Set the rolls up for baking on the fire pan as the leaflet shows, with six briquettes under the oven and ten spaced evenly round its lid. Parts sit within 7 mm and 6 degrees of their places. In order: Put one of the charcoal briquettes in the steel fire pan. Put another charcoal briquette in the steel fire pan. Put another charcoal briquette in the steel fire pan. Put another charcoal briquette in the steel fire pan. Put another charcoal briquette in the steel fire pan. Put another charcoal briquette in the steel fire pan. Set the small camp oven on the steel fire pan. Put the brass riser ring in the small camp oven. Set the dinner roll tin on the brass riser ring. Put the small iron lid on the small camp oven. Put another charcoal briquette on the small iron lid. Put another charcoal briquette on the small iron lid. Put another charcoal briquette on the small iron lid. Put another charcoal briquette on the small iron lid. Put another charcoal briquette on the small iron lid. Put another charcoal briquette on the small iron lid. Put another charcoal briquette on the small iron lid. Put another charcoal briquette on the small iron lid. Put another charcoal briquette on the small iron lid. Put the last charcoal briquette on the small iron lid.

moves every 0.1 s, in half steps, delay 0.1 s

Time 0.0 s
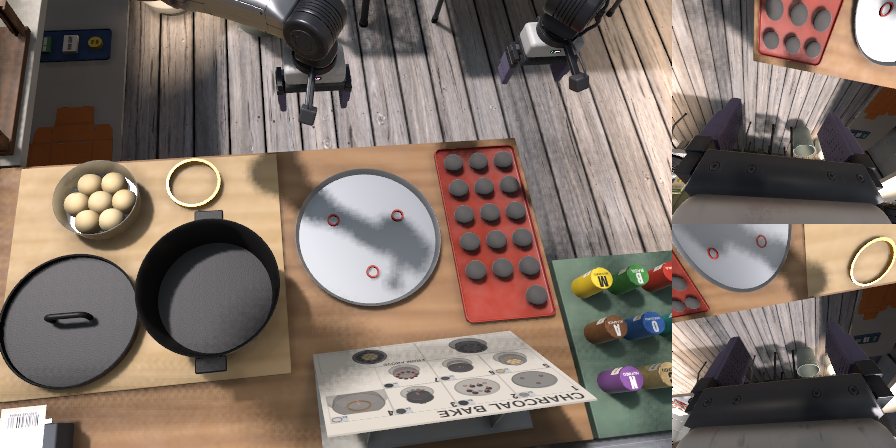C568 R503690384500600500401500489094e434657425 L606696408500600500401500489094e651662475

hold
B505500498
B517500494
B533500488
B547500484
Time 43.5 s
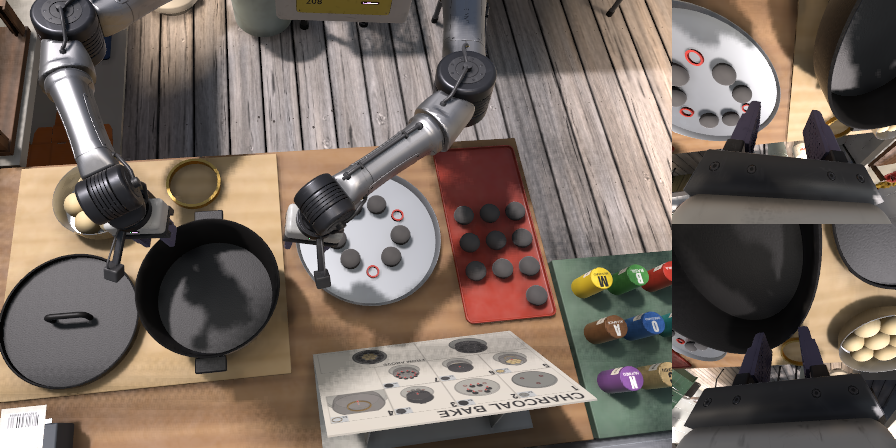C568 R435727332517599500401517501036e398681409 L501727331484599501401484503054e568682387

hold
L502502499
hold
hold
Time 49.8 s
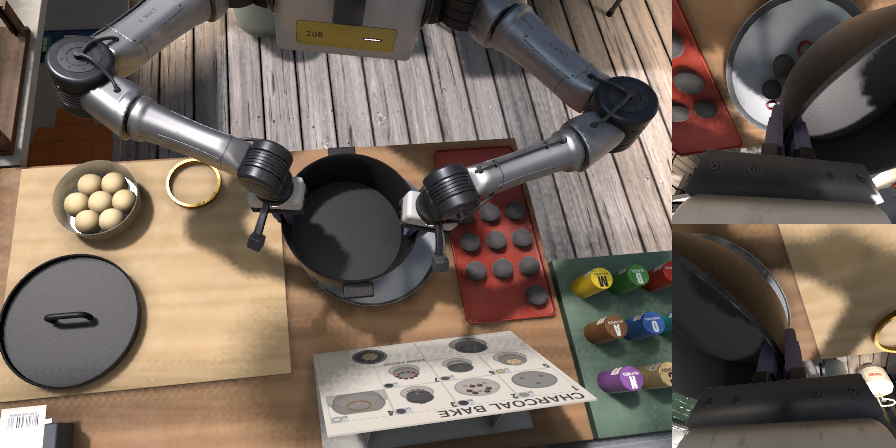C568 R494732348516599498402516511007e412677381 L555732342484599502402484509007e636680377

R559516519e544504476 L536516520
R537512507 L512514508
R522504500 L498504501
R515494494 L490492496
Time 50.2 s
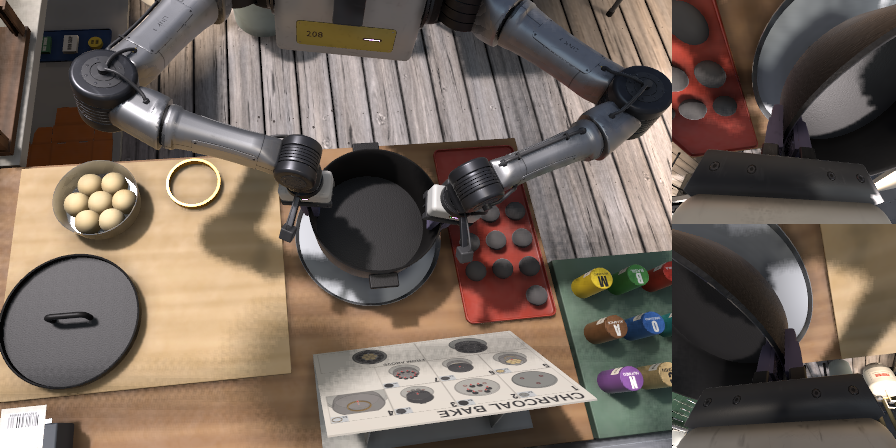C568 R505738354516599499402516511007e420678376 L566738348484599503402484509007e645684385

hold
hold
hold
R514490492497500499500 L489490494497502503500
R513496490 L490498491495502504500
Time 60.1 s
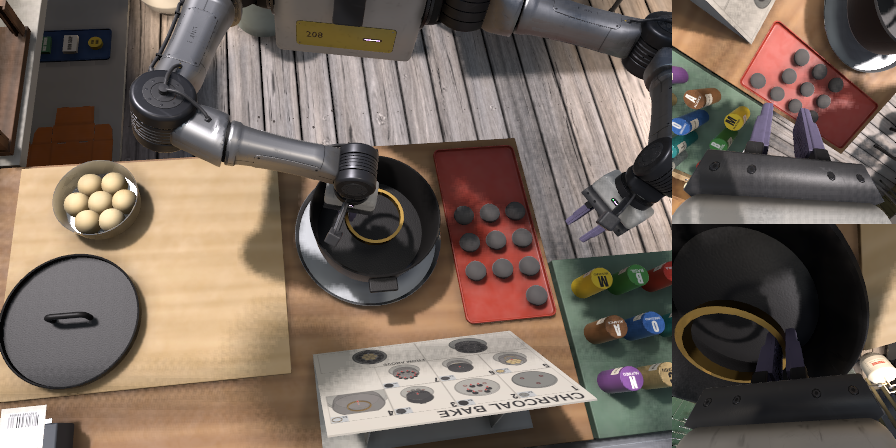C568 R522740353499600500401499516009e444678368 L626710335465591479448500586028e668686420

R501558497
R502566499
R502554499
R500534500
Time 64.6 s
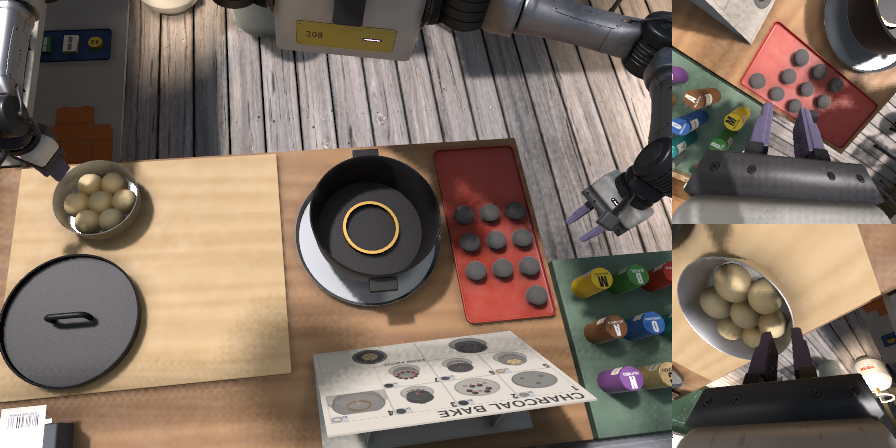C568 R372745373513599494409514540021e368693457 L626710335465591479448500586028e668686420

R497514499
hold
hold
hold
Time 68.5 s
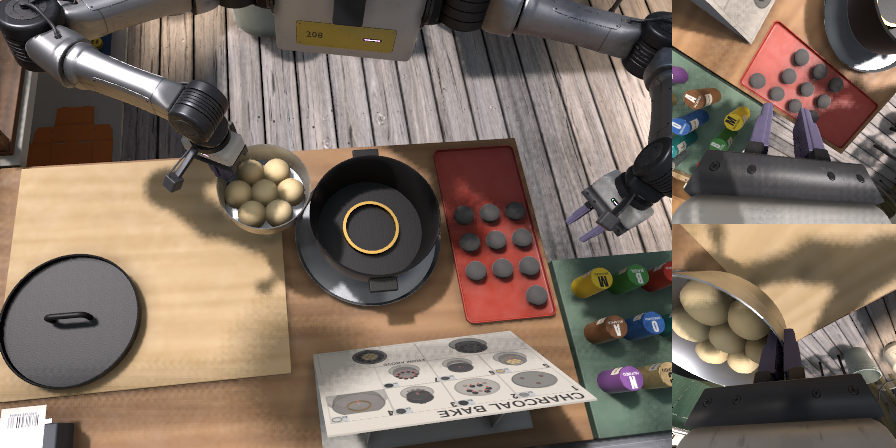C568 R467719363511599495409512541005e387678405 L626710335465591479448500586028e668686420

R634466485e598464411
R635470487e607466418
R635476487e608474426
R626486486e605482438
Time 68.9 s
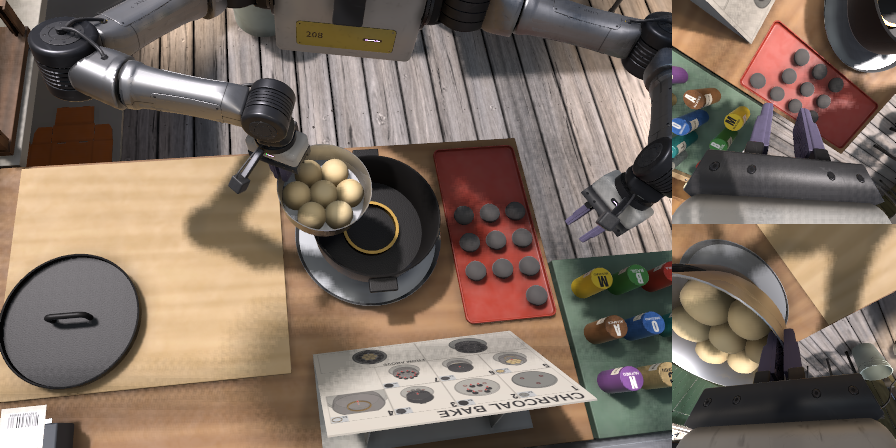C568 R495713361511599495409512541005e408671386 L625710335465591479448500586028e668686420

R611502487e595492451
R582522490e570504465
R553536494
R526534494
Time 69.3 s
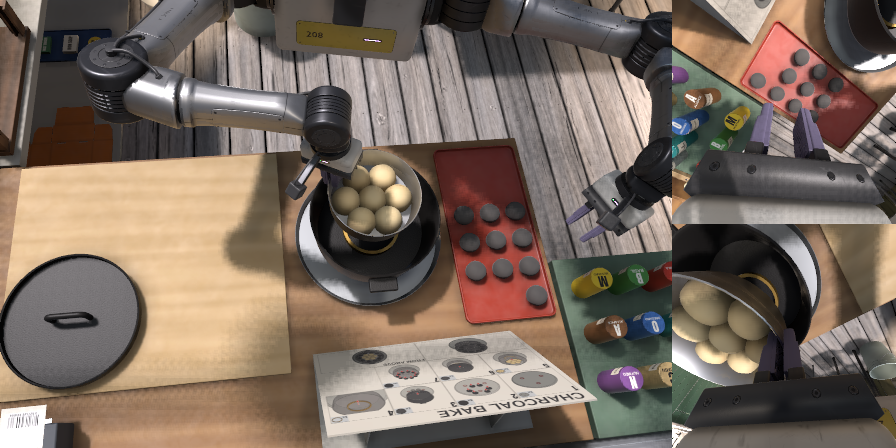C568 R515716359511599495409512541005e428668375 L626710335465591479448500586028e668686420

R509524496
R501510497
hold
R502498499499500496500
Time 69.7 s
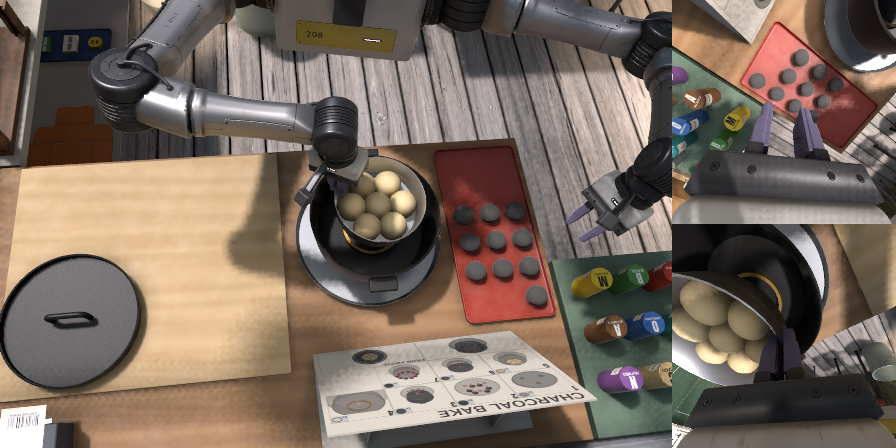C568 R518720359511599495409513541005e432671373 L626710335465591479448500586028e668686420

hold
R499500498499500496500
R499512498
R502530499
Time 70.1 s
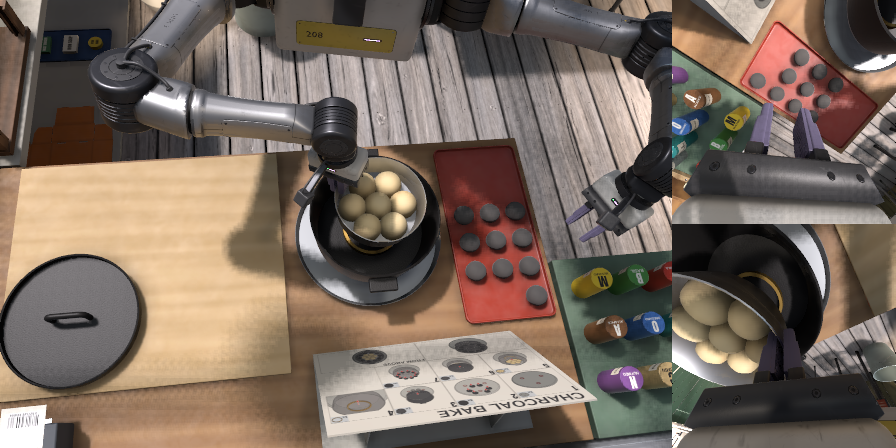C568 R518721359512599494410514541005e431672373 L626710335465591479448500586028e668686420

R503558501
R502580499
R502580499499498496500
R500568500e500536496
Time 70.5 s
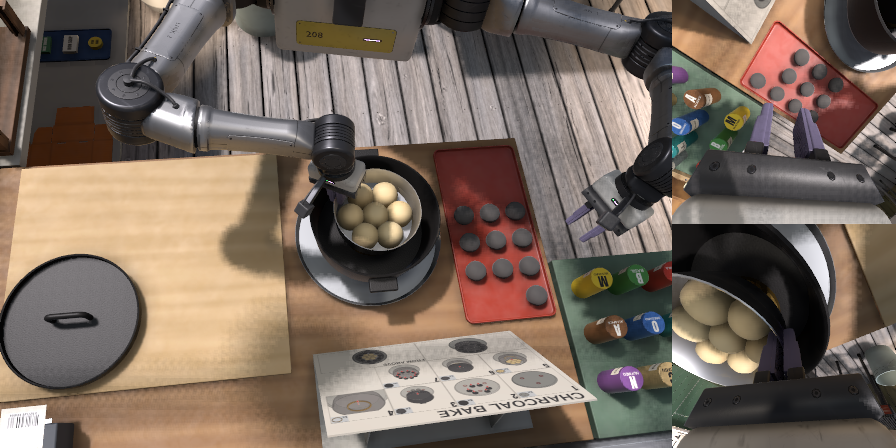C568 R518735359512599494410513541005e432678371 L626710335465591479448500586028e668686420

R500546500
R500528500
R502512499499500498500
R502504499500502500500
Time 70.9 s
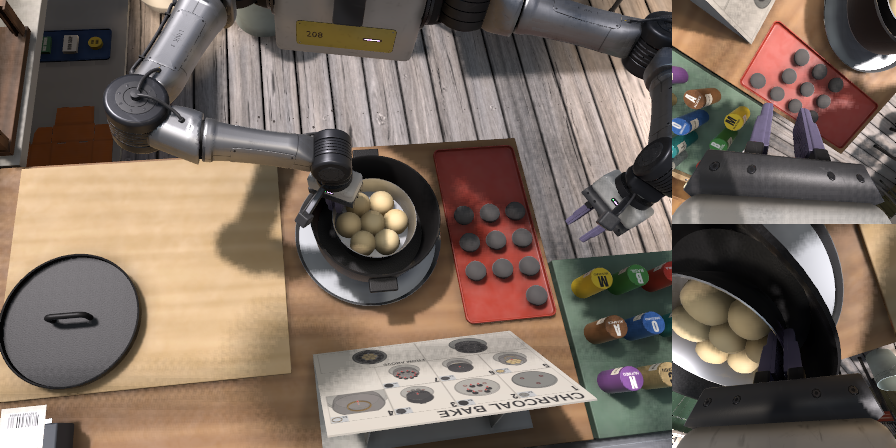C568 R518744359513599494409514540005e432684370 L626710335465591479448500586028e668686420

R501500497
hold
R497498499500500500500
hold
R500500500501500502519
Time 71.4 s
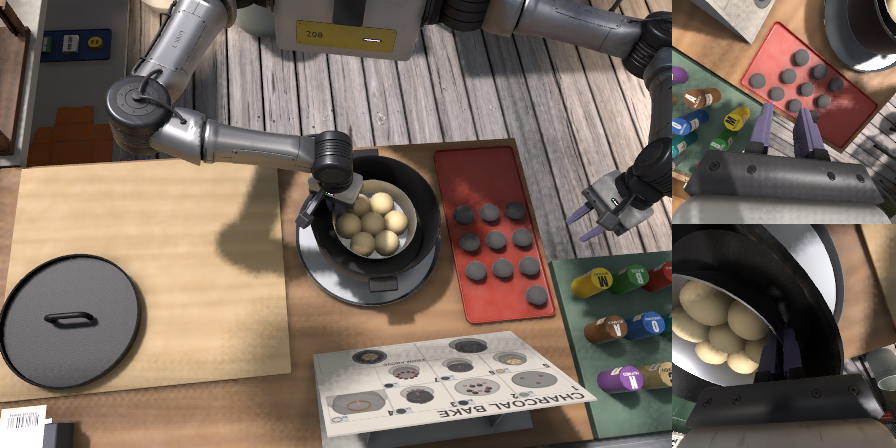C568 R518745359512599495410513541005e432685370 L626710335465591479448500586028e668686420

hold
R500502500500500500500
hold
hold
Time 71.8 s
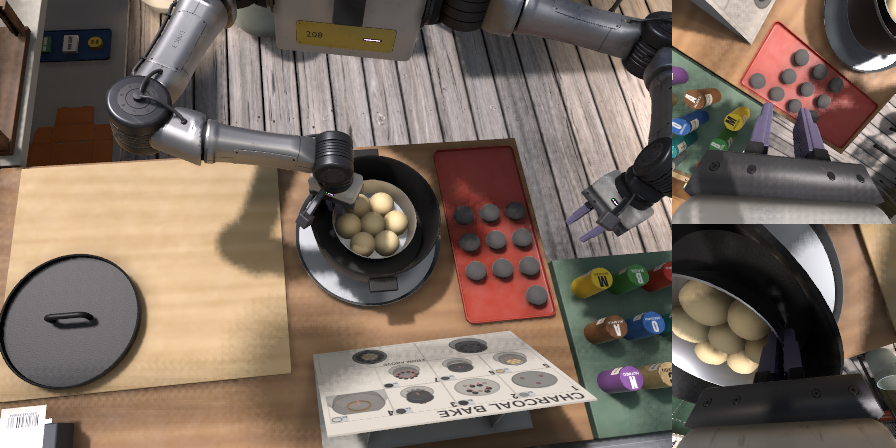C568 R518745358512599495409513540010e433685370 L626710335465591479448500586028e668686420

hold
R500496500
R498482501
R494462502
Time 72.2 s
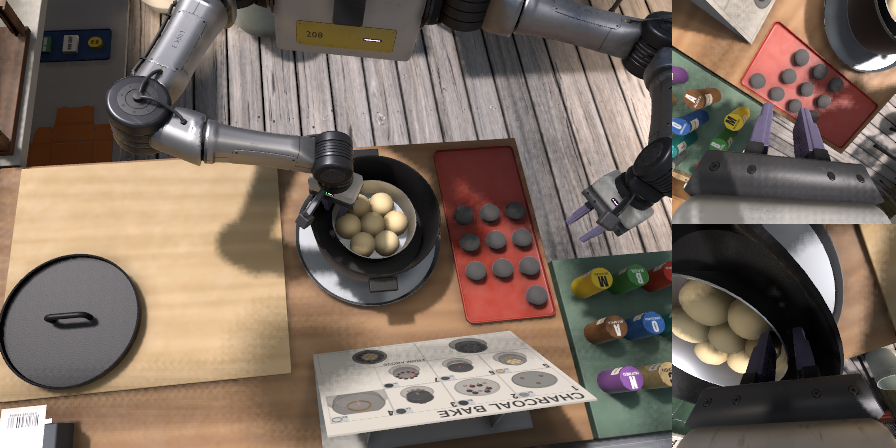C568 R518745359512599495409513541024e433685370 L626710335465591479448500586028e668686420

R483428500
R469402497500502500500
R440398490499506496500
R414412479497510493500e414460550
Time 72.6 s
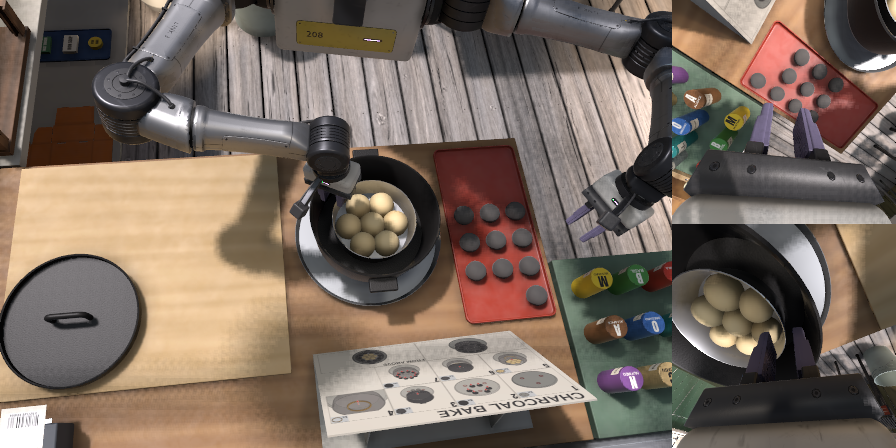C568 R515731359512599494410513541024e428677372 L626710335465591479448500586028e668686420

R390438469496514489500e398478563
R381464462493520488500e392504569
R375488458490526485500e394526575
R375502453486530482500e401532581
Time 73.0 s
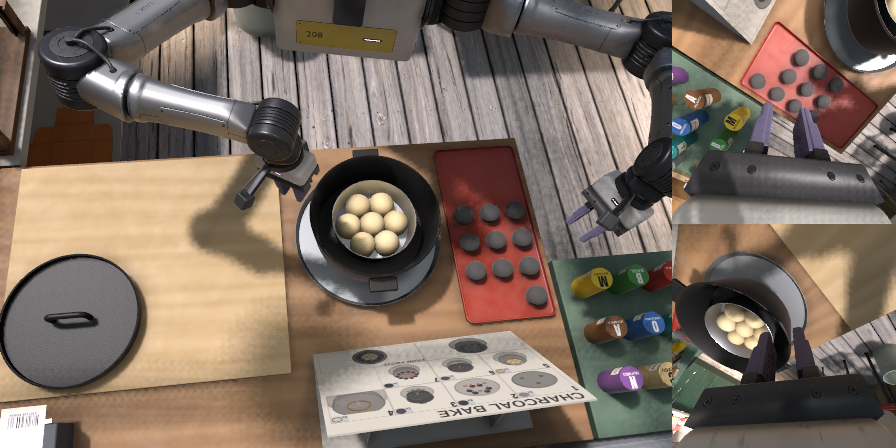C568 R493717352518598489416521549024e408673385 L625710335465591479448500586028e668686420

R375514451486532482500e409536584
R375522451484534483500e422540583
R375530451482534483500e430542584
R377534451481534484500e443538579
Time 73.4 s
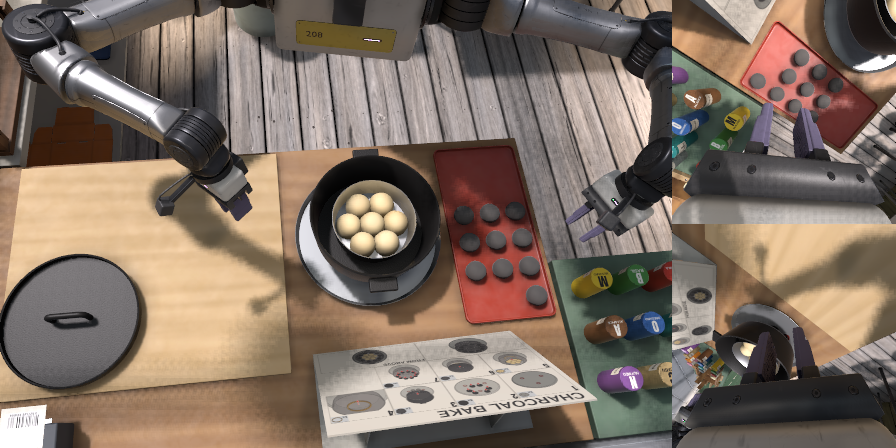C568 R467719342527593474433537564024e389681402 L626710335465591479448500586028e668686420

R377536451481534484500e454536573
R378540450480534487500e463534564
R378542450478534487500e471530557
R379546452476534488500e477526550
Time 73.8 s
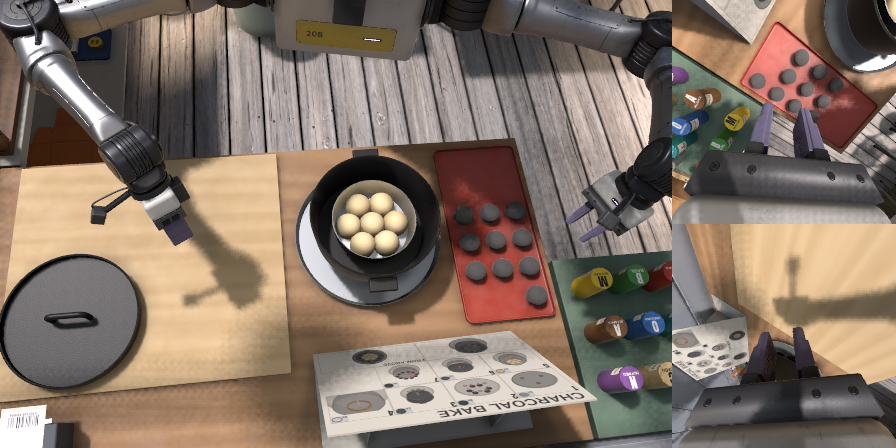C568 R444725333529586458452551571024e378688417 L626710335465591479448500586028e668686420

R379546452477534490500
R379546452477534492500
R378546450478532494500
R381546451479530496500
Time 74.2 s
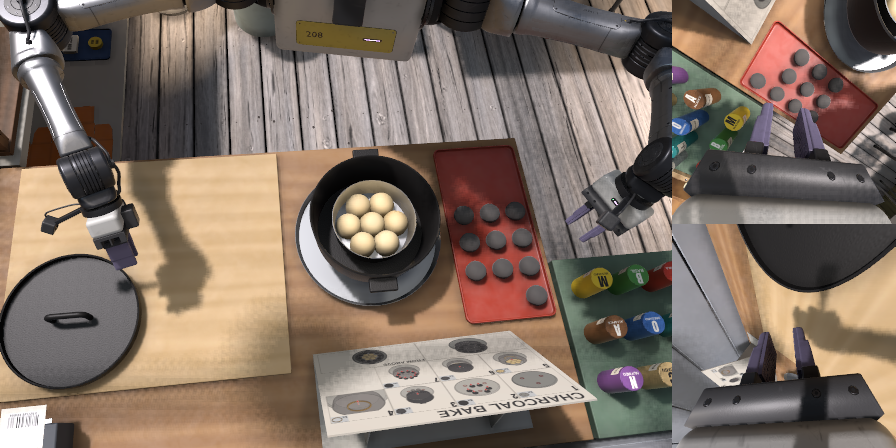C568 R415736321521574436477568570024e374694426 L626710335465591479448500586028e668686420

R391544455481524497500
R407540458484518498500
R432536459488514498500
R455532462
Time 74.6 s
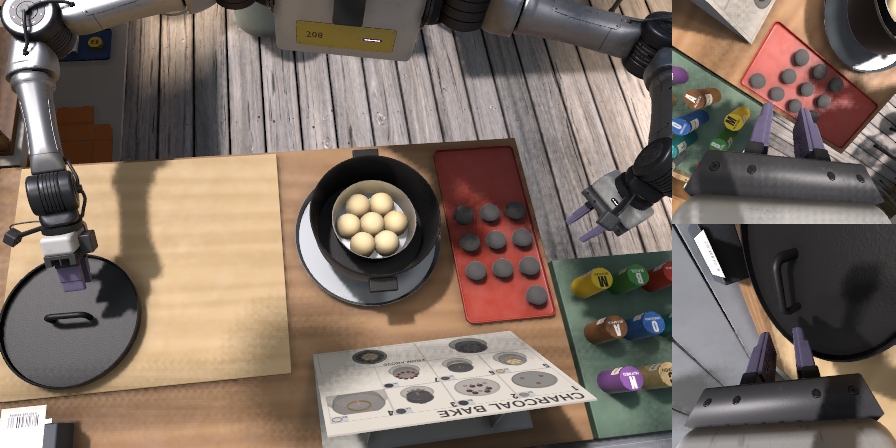C568 R392746312511564424491577563024e375699426 L626710335465591479448500586028e668686420

R477524470498504501500
R492516480
R500508489
R502504495
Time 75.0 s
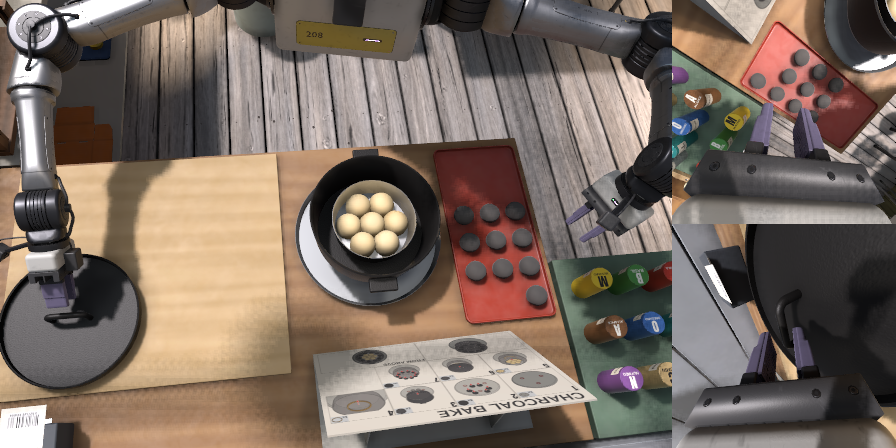C568 R385751306508562422494579561024e377702421 L626710335465591479448500586028e668686420

hold
hold
R501506491
R503514481
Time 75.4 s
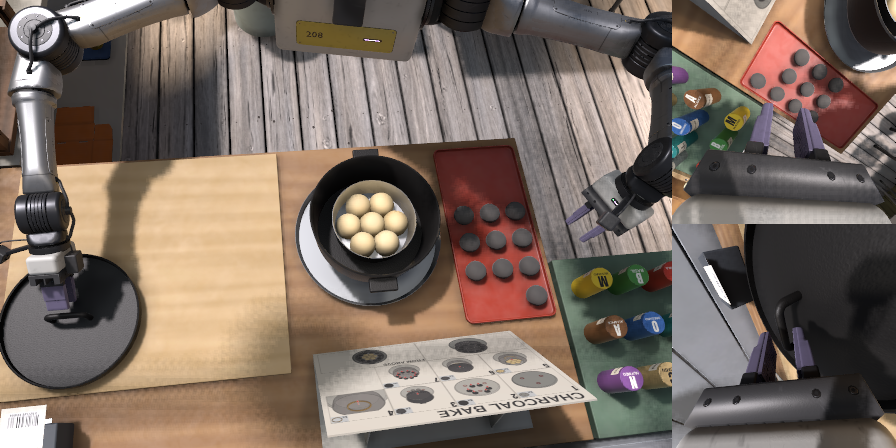C568 R386751305508562422494579561024e377702420 L626710335465591479448500586028e668686420

R505524470e517510467
R505528464e522508459
R503522469e520510468
R503514480
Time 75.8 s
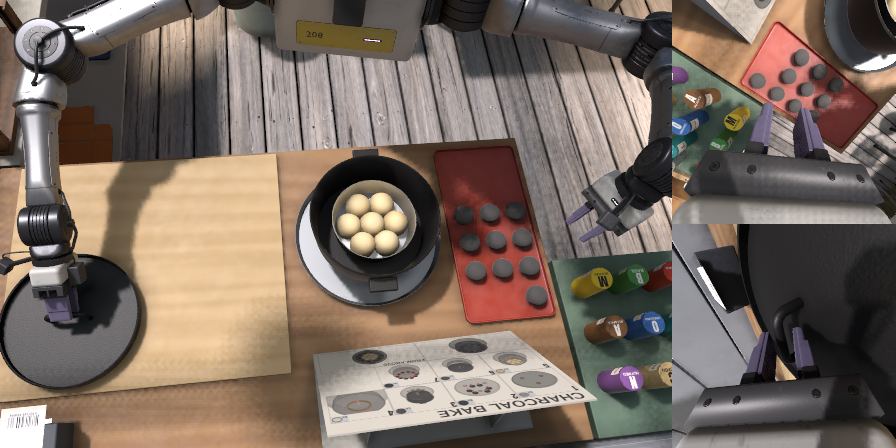C568 R386756299508562422494579562024e381704414 L626710335465591479448500586028e668686420

hold
hold
hold
R500500500499500498476
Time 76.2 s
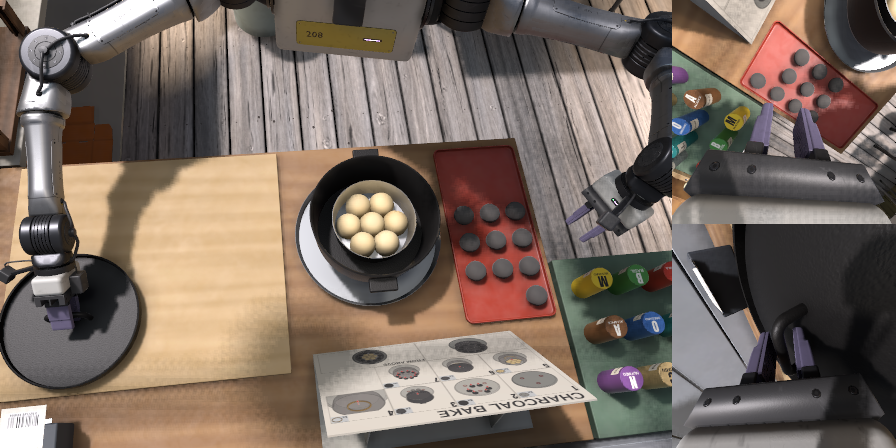C568 R387758297508562422494579562024e382705411 L626710335465591479448500586028e668686420

hold
R500500500500500500500
hold
hold
